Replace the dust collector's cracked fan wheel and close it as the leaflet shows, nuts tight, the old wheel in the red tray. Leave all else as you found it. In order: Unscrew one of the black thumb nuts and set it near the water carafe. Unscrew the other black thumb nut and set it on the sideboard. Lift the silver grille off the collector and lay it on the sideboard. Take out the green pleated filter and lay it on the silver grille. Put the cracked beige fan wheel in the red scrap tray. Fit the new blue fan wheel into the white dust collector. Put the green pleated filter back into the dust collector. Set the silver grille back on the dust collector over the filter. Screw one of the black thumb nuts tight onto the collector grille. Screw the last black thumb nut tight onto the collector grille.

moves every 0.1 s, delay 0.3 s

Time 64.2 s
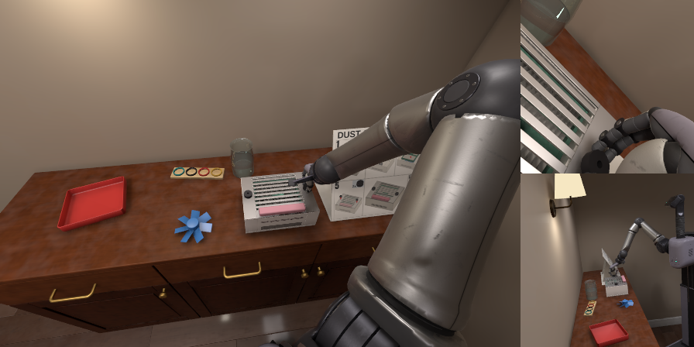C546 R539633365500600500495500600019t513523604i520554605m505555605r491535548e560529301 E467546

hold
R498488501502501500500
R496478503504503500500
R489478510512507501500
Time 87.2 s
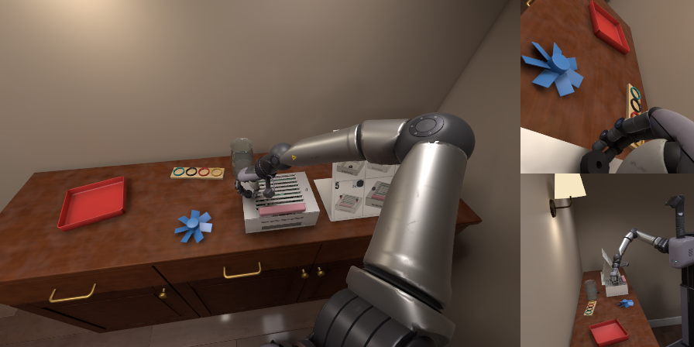C546 R492634359500600500408500538023t513519604i520554606m505554605r491533555e564550314 E467546

R502500499500442500500i499495499
R501499500500433501500t501509498i500496499m500497499r500500497
R500499500500429501500i499493498m500495498
R499499499500428501500t500509498i499491498m500493498r500500498
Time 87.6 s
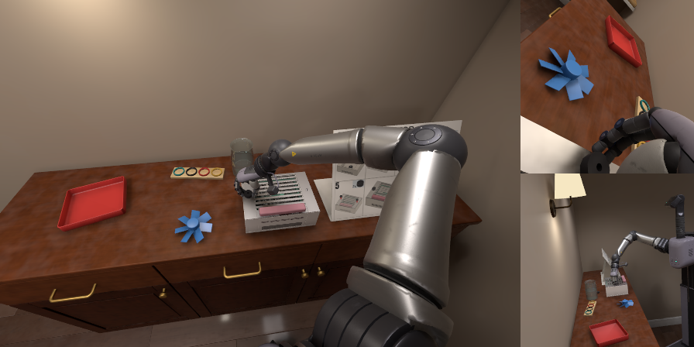C546 R491634359501600500400501509021t513521604i520554605m505554605r491533554e566562317 E467546

R499499499500428501500t500511498r500500498
R499499499500428500500t500513497i498490497m499492497r500500498
R499499500500428499500t500514496i498490497r500501498
R499499500500428499500r500501498
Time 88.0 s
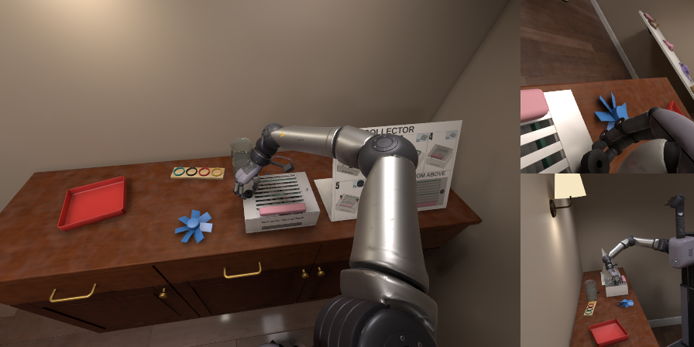C546 R492634359500600500427500432020t514522604i520555605m505554605r491533551e550567325 E467546

R499499500500427499500r500501498
R499499500501427499500t499513496
R499499500501427499500
R498498500501428499500i499489496r500501499e485480495
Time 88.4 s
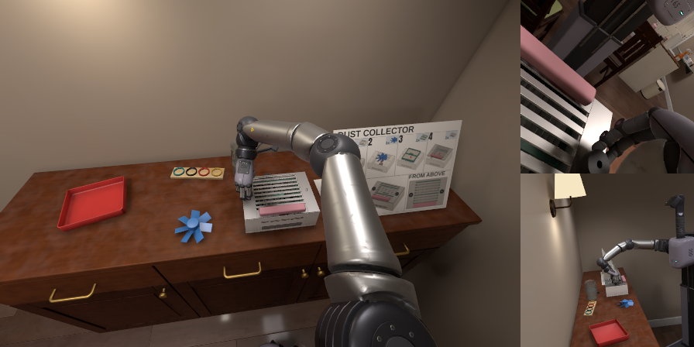C546 R492634358499600500494500400019t514522604i520554605m504553605r491534549e534569327 E467546

R498498500501428500500
R498498500501428500500
R498498500501427500500
R498498500502427500500
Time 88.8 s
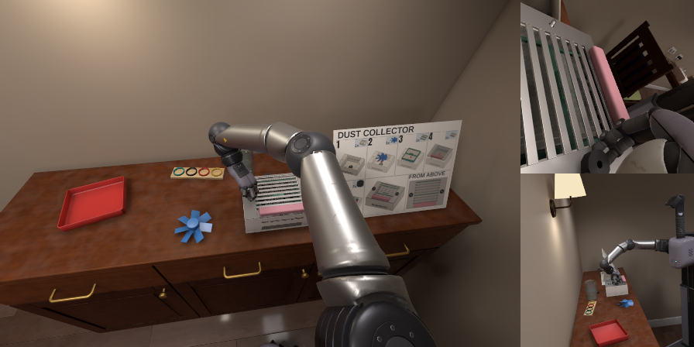C546 R492634358500600499573500431019t514522604i520554605m504553604r491535548e524566326 E467546

R498498500501427500500
R498498500501427501500
R498498499501427501500
R498499499501427501500
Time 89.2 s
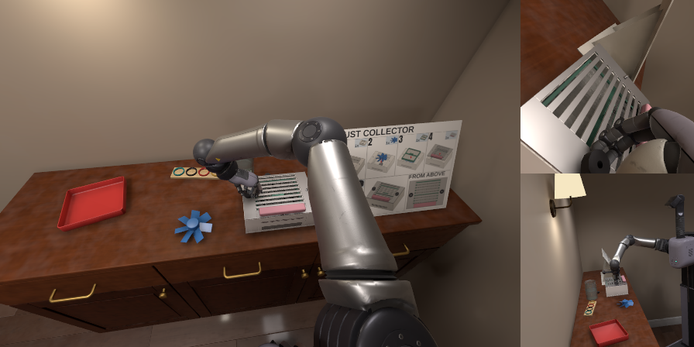C546 R492634359500600499599500511019t513522604i521554605m504553605r491536547e528558325 E467546

R498499498500428500500
R498499498500428500500
R499499498500428500500e562513482
R499499498500429500500t500515496m501494498r500501500
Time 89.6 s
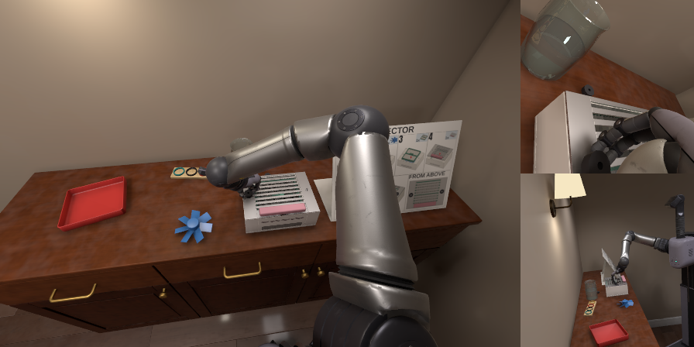C546 R492634359500600500555500583019t512522604i521553605m504553605r491536547e543552322 E467546

R499498498501446500500
R499498498501469501500
hold
Rt501513497i498492498
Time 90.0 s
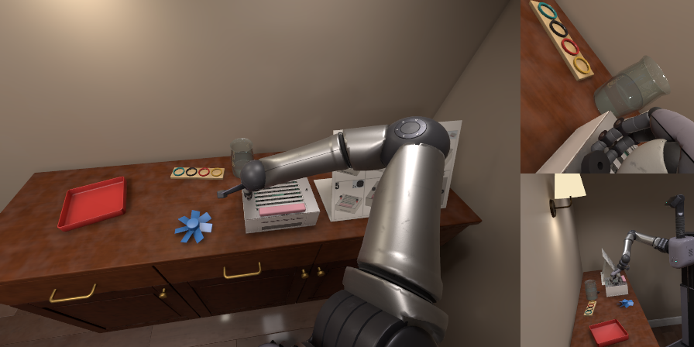C546 R492634359500600499462501593019t512522604i521553605m505553605r491536547e565556315 E467546

Rt501510498i498493498m500495498
hold
Rt501505499i499497499m500498499
R500499499500502499500t500500499i501500500m500501500
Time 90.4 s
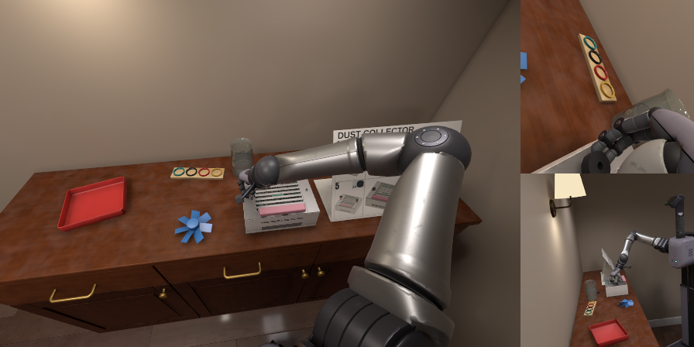C546 R492634358500600500447500585019t511521604i520553605m505554605r491537547e567556314 E467546

R500499499500505499500t500499500i501501500m500502500
R500499499500509500500t500497500i500502500m500503500
R499499499500524500500t500496500i500504500m500504500
R500500499500545500500t500495500i499507500m500506500r500499503e472494512
R499500499500561499500t501498500i499506500r500499504
